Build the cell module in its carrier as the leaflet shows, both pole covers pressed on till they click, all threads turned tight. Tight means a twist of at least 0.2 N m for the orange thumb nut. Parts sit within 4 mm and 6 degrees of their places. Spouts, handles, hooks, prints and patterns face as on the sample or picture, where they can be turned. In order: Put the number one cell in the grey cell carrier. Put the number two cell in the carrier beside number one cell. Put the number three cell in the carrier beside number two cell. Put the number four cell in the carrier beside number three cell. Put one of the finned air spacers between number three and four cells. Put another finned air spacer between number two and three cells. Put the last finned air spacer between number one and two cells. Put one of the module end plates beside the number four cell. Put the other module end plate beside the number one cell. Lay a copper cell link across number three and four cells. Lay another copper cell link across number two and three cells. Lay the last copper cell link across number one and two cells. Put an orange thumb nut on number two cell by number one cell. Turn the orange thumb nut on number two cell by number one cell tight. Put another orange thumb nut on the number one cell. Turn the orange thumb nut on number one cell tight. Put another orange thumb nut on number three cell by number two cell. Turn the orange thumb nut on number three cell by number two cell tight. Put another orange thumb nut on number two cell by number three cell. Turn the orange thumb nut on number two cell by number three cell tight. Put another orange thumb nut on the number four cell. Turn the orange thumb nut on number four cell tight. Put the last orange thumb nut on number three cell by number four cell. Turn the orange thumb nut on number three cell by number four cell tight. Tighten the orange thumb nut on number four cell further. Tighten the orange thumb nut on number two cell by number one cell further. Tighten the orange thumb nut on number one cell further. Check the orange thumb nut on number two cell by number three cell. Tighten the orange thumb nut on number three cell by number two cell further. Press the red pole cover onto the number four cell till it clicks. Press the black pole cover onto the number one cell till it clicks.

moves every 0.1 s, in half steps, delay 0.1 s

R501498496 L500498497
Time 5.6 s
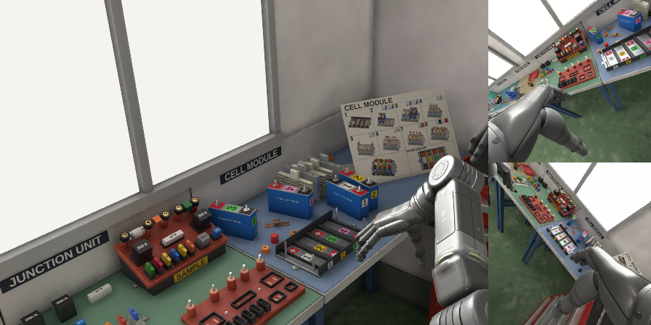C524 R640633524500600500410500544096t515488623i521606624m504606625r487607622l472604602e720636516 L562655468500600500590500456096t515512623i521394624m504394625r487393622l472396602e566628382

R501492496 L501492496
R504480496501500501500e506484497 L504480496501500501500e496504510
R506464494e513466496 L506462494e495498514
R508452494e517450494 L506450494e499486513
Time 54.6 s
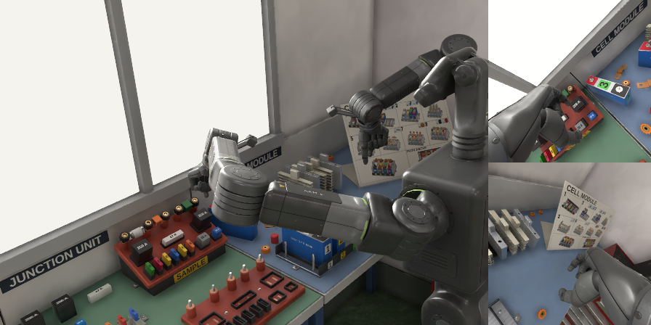C524 R583665612500600499545501589024t515519624i515574625m506544574r490540566l478539559e643592610 L466665565500600499553499415037t515489624i515418625m506457574r490459566l479461559e488612465

R501498499 L516510542503540500500
L516510542503542500500
L515510540500542500500
L515512540500542500500
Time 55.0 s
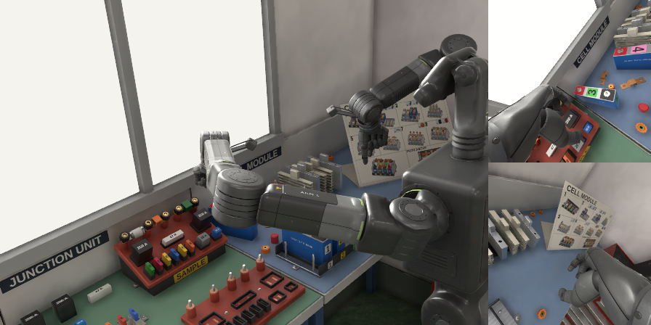C524 R583665612500600499545501589024t515519624i515574625m506544574r490540566l478539559e643592610 L468668574500600500526500404037t515489624i515418625m506457574r490459566l479461559e487617472

L515512540500540500500
L516514542501542501500e504524552
L516514542501542501500
L515514540500542500500
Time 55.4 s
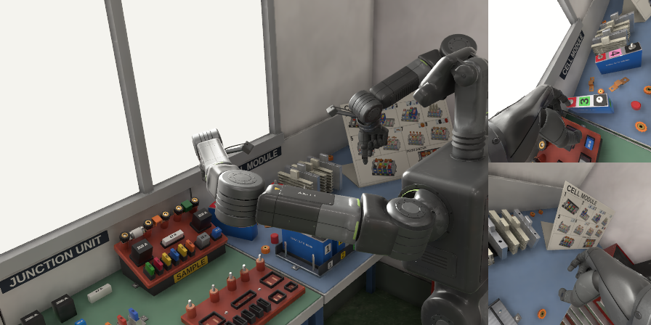C524 R583665612500600499545501589024t515519624i515574625m506544574r490540566l478539559e643592610 L471671582500600500498500400037t515489624i515418625m506457574r490459566l479461559e487622482

L515516540500542500500
L516520542500542500500
L515522540501540501500
L513528536501536501500
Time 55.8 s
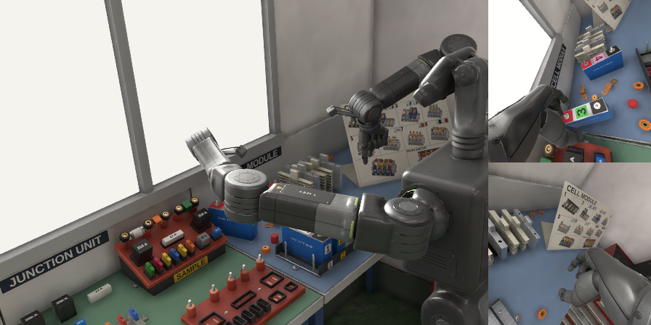C524 R583665612500600499545501589024t515519624i515574625m506544574r490540566l478539559e643592610 L474675591501600499469500405037t515489624i515418625m506457574r490459566l479461559e491628495

L511532529500532500500
L508526518500520500500
L505510507
hold
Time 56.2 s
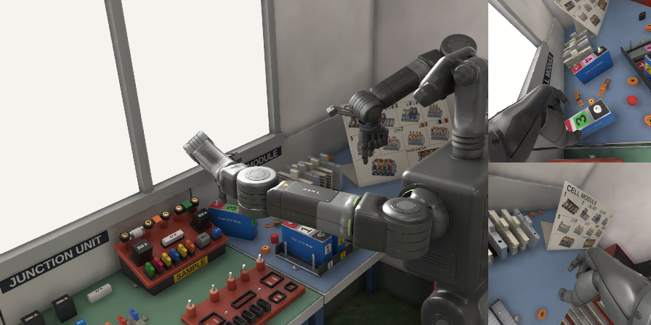C524 R583665612500600499545501589024t515519624i515574625m506544574r490540566l478539559e643592610 L476680596501600500452500412037t515489624i515418625m506457574r490459566l479461559e497634509

L501496496
hold
hold
hold
R500498500
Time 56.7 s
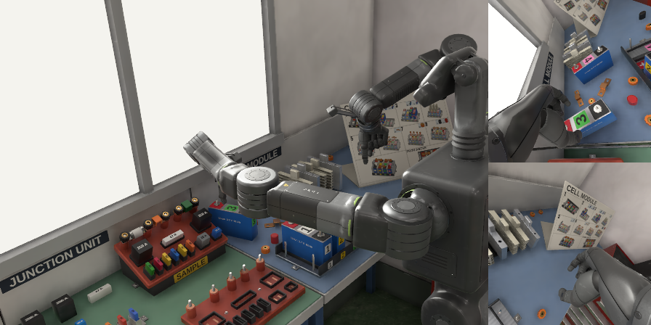C524 R583665612499600499545501589024t515519624i515574625m506544574r490540566l478539559e643592610 L476680596500600500453500412037t515489624i515418625m506457574r490459566l479461559e497634508

R499498499
hold
hold
hold
L501512499500502500500
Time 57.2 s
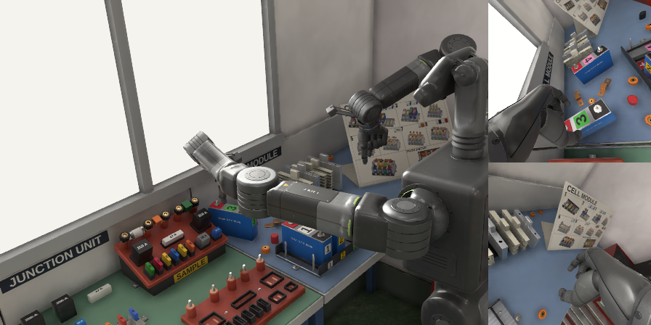C524 R583665612500600499545501589024t515519624i515574625m506544574r490540566l478539559e643592610 L476680596500600500453500412037t515489624i515418625m506457574r490459566l479461559e497634508

L503530500
L504544498
L503544497
L500536497
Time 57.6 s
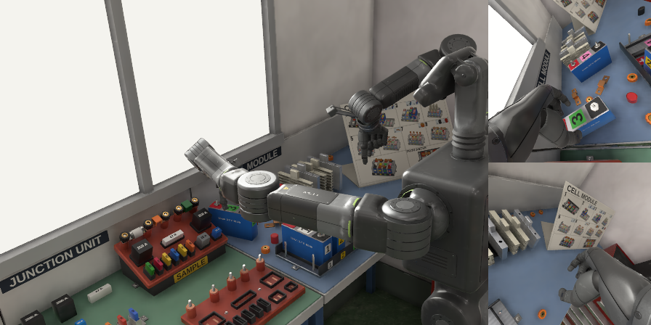C524 R583665612500600499545501589024t515519624i515574625m506544574r490540566l478539559e643592610 L476687596500600500452500412037t515489624i515418625m506457574r490459566l479461559e497637509

L501530499
L501514499
L503506497
hold
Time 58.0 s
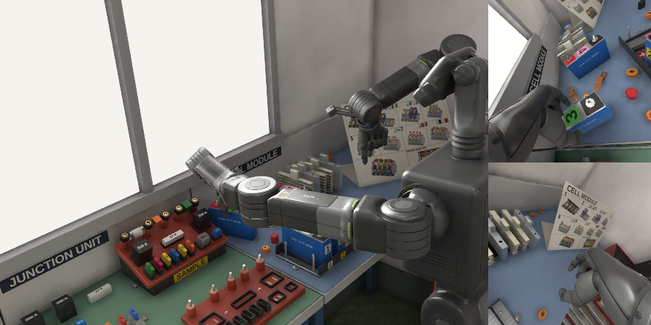C524 R583665612500600499545501589024t515519624i515574625m506544574r490540566l478539559e643592610 L476692596500600500452500412037t515489624i515418625m506457574r490459566l479461559e498640509

hold
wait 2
Lt500496500i499503500
Lt500491500i499508500
Lt500488500i500512500
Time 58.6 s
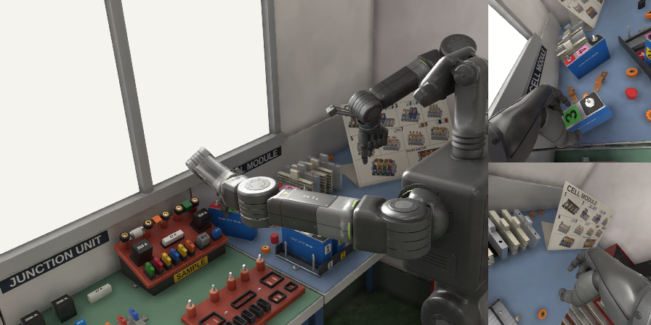C524 R583665612499600499545501589024t515519624i515574625m506544574r490540566l478539559e643592610 L476692596500600500452500412034t515487624i515420625m506457574r490459566l479461559e497640509

Lt500489500i500513500
Lt500491500i500508500
Lt501495499i502509498
Lt502477493i504526491m500500497r500500498l500499498
Lt505462485i507540482r500500497l501500497
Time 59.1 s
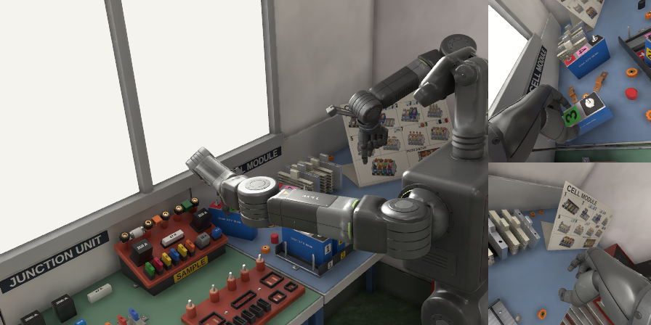C524 R583665612499600499545501589024t515519624i515574625m506544574r490540566l478539559e643592610 L476692596500600500452500412021t515479625i515428626m506457574r490459566l479461559e497640509

Lt505458482i507542479m500500497r500500497l501500497
Lt505456481i508544479m500500497r500500497l501499498
Lm500500497r500500497l501500498
Li508544478m500500497r500500497l500500498
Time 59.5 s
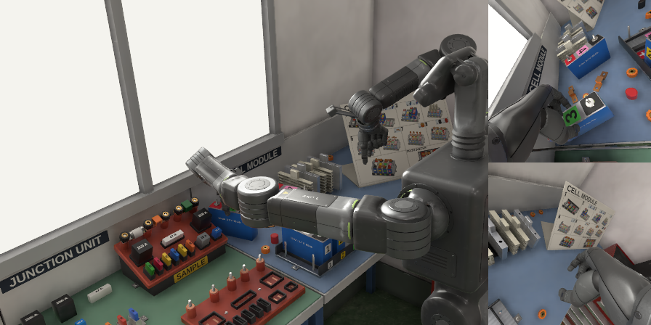C524 R583665612500600499545501589024t515519624i515574625m506544574r490540566l478539559e643592610 L476692596500600500452500412019t515477624i515429625m506457570r490460562l479461556e497640509

Li508545478m500500497r500500497l500500498
hold
L504482498m500500497r500499497l500499498e500484500
L508454497500502500500
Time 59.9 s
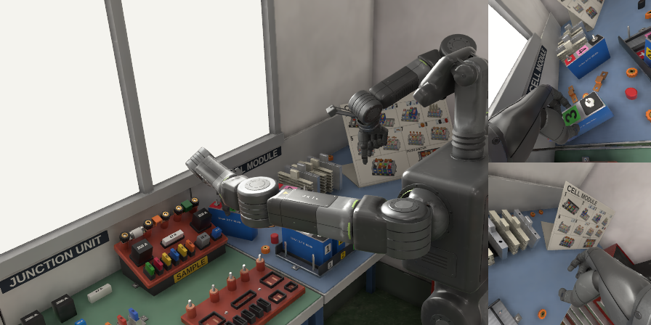C524 R583665612499600499545501589024t515519624i515574625m506544574r490540566l478539559e643592610 L476692596500600500452500412019t515477624i515429625m506457566r490460559l479460553e497640509

L522422493
L543394488501504501500m500499498r500499499l500499499
L565386478501508501500
L581392473501510501500e482446460
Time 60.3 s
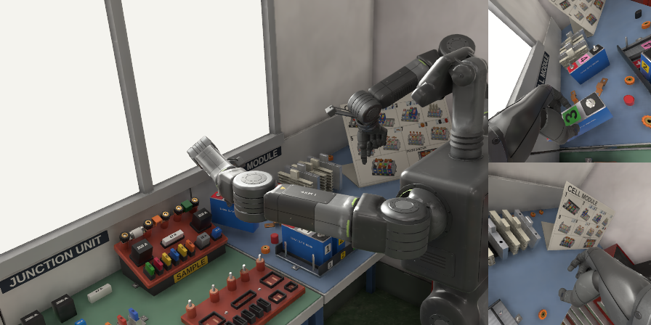C524 R582665613500600499545501589024t515519624i515574625m506544574r490540566l478539559e643592610 L479682595500600499451499413019t515477624i515429625m506456564r490459557l478459552e495634505

L588406471501510499500r499499499e487450464
L593424471500510497500e492456464
L596432471500512497500e494462471
L602438471500512500500e499464475
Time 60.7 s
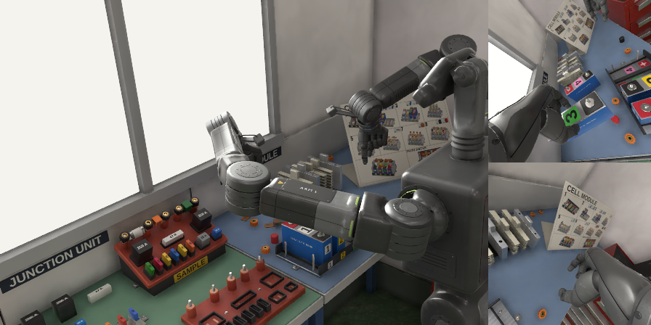C524 R583665612500600499545501589024t515519624i515574625m506544574r490540566l478539559e643592610 L496664590500600500445500417020t515477624i515429625m506456563r490458556l478459551e491624496

L606450466500512500500e499472480
L609454466500512500500e502468483
L610468464499514499500e502478489
L611486466499514499500e504480496
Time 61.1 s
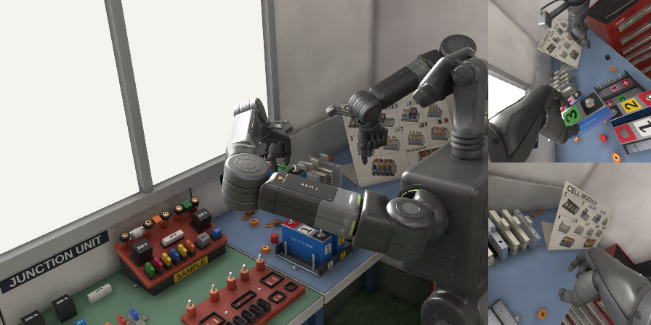C524 R582665612500600499545501589024t515519624i515574625m506544574r490540566l478539559e643592610 L517655584500600500438500422020t515477624i515429625m506456563r490457556l478459551e491617491

L610510467499514499500e501494499
L603530469501512499500e502500504
L588558471501510499500e497516506
L565580478500508500500e496526510
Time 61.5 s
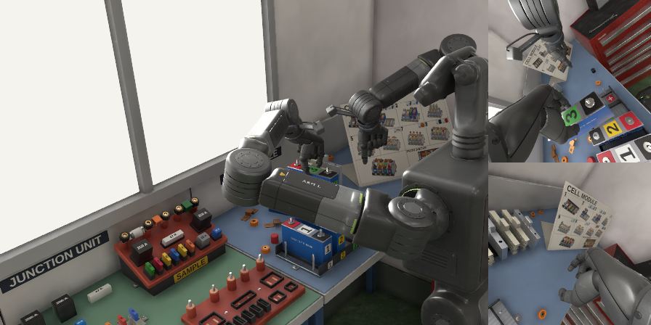C524 R583665612500600499545501589024t515519624i515574625m506544574r490540566l478539559e643592610 L539657577500600500431500428020t515477624i515429625m506456563r490457556l478459551e492615490

L542590486e496530513
L521588492e496536510
L510564495e498528509
L504532496501502499500e499516504
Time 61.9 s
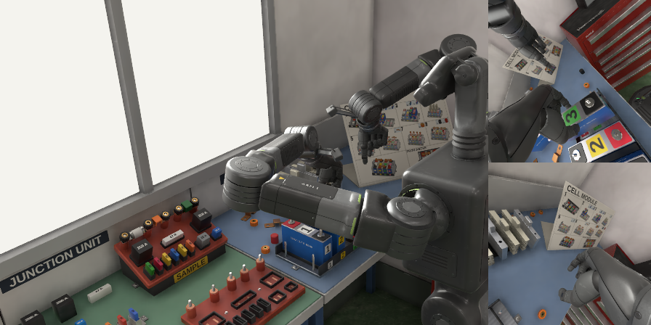C524 R583665613499600499545501589024t515519624i515574625m506544574r490540566l478539559e643592610 L548676575500600499428499430020t515477624i515429625m506456563r490457556l478459551e491621493

L503504497
L500496497
L500498497
L500498497
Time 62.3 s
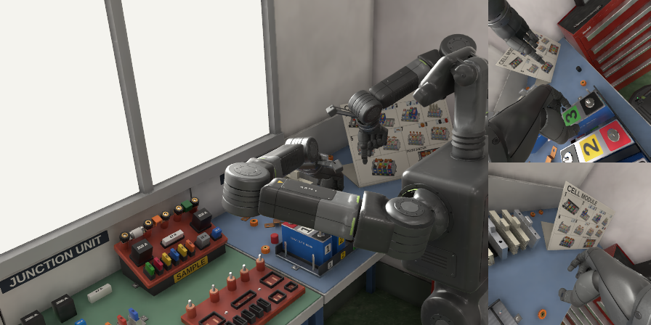C524 R583665612499600499545501589024t515519624i515574625m506544574r490540566l478539559e643592610 L549681574500600500427500431020t515477624i515429625m506456563r490457556l478459551e491624493

L501496499
hold
hold
hold
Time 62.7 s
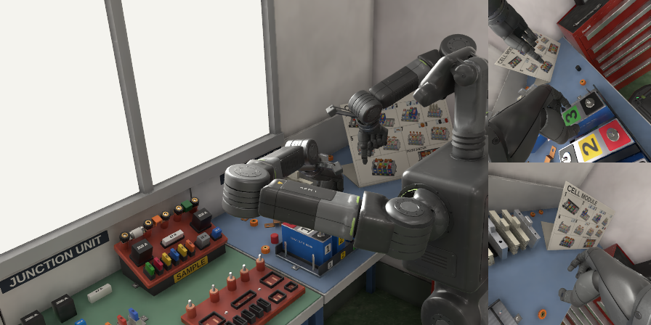C524 R582665613500600499545501589024t515519624i515574625m506544574r490540566l478539559e643592610 L549683574500600500428500431020t515477624i515429625m506456563r490457556l478459551e490624493

hold
hold
L501490496
hold
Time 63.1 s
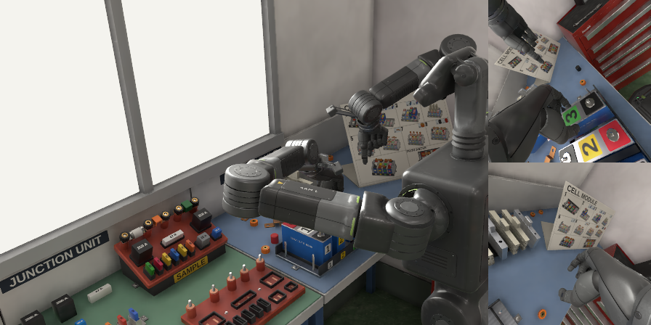C524 R583665612500600499545501589024t515519624i515574625m506544574r490540566l478539559e643592610 L549683574500600500428500431020t515477624i515429625m506456563r490457556l478459551e490624493

hold
hold
L501496499
L501504499500500497500
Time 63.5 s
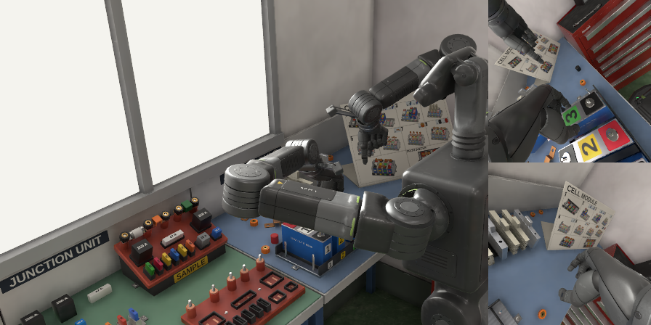C524 R583665612500600499545501589024t515519624i515574625m506544574r490540566l478539559e643592610 L549683574500600500428500431020t515477624i515429625m506456563r490457556l478459551e490624493

L501508499
L500508497
hold
hold
